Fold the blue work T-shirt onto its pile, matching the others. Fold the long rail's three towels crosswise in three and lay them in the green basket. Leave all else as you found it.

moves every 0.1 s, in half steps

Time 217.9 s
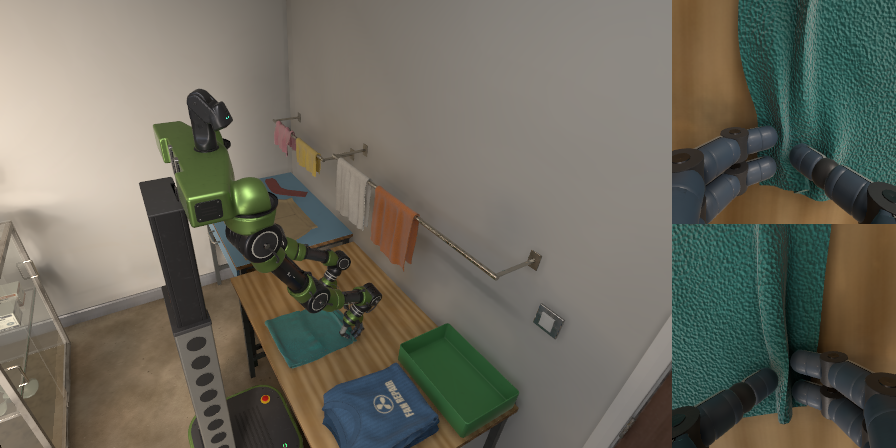C532 R529832547496600508588500548011t500485643i512514645m488513644e489733503 L504832594505600492413500451011t500515643i512485645m488487644e445733584

R489506494t500494503m500505503 L490504495t500506503i500496502
R489506494t500503500i500498500m500500501 L490504495t500497499i500502500m500500501
R490506492t500515494i500488496m500489497 Lt500485494i500512496m500509497
R489504494t500527486i500478491m500479492 L490504495t500474486i500521491m500519492
R489504494t500528483i500476489m500477489 L489504494t500471482i500524488m500523489
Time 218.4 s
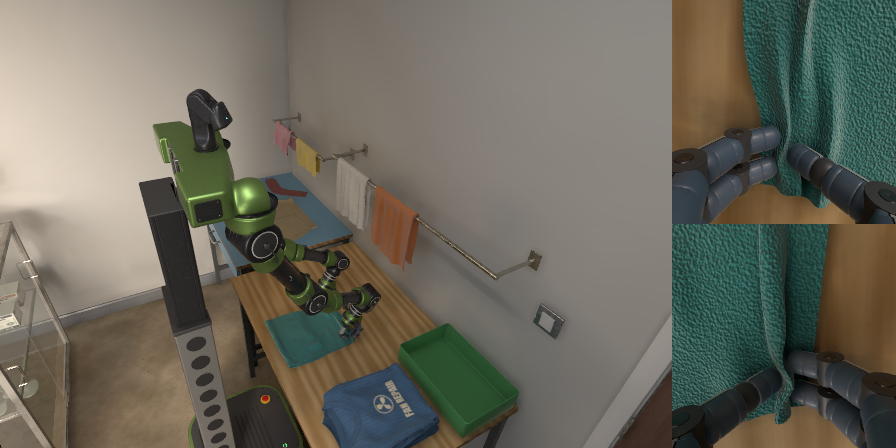C532 R528832546497600508588499548000t500492641i512509643m488509643e487735501 L503832593505600492413500451001t500509641i512491644m488490643e443734583

R489500494t500522486m500480491 L489500494t500477486i500520491m500520491
R488500492 L487500495
R490502492 L487502495
R492502494t500522487i500482491 L490502495t500477486i500519491
R493502495 L492502497t500476486m500520491
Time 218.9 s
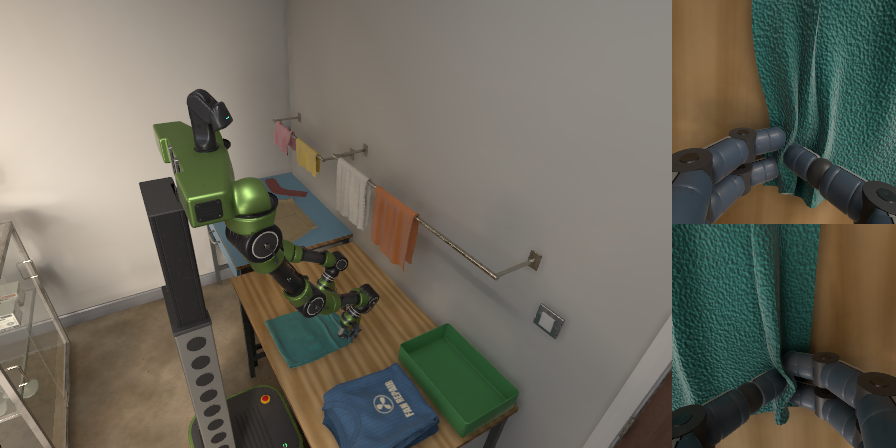C532 R526832545496600508588500548000t500493640i512508643m488508643e485736500 L501832592505600492413500451000t500508641i512492643m488491643e441736582

R493504495
hold
L496504498
Lt500476485
R497504497
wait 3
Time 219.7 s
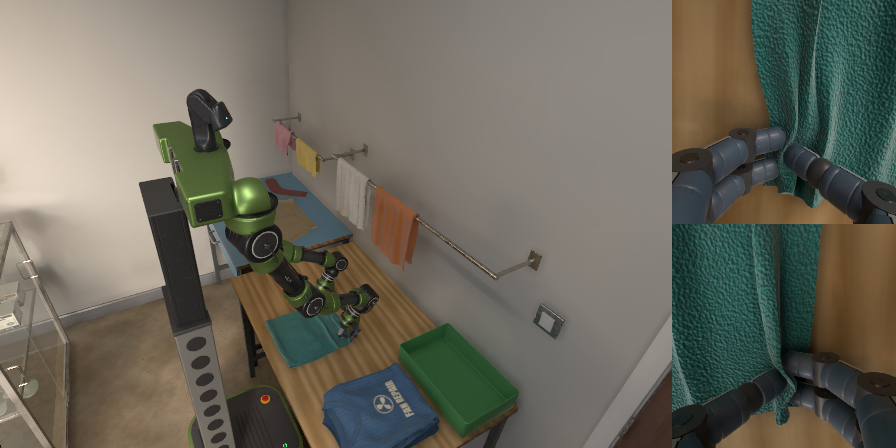C532 R526832545496600507588500548000t500493640i512508643m488508643e485736500 L501832592505600492413500451000t500508641i512492644m488491644e441736582

R497496497501500499500 L494496500501500499500
R497486497503500497500 L493486498502500496500
R497472497503500494500 L492474497503500494500
R497460497506500492500m500481491 L490462495503500492500
R494452497508498488500i500481491 L487454495506500489500i500519490
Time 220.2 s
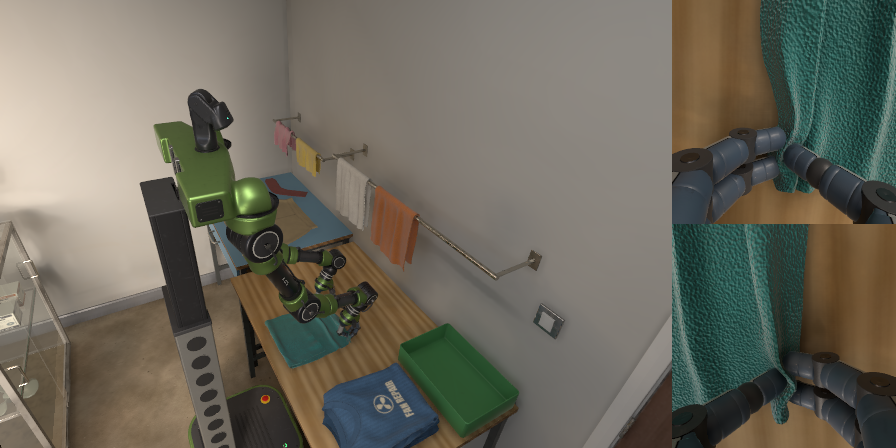C532 R526828545500600510588495548000t500493641i512508643m488508643e481739496 L500828592508599494413504451000t500508642i512493644m488491644e435739580

R492448494508498485500 L486448494509500486500
R488446492509500483500 L482446492511500482500m500521490
R482446489511500482500 L479446489512500481500
R477448486512500481500m500481490 L475448487511500482500
R471450483512500481500 L472450485511500482500m500521489
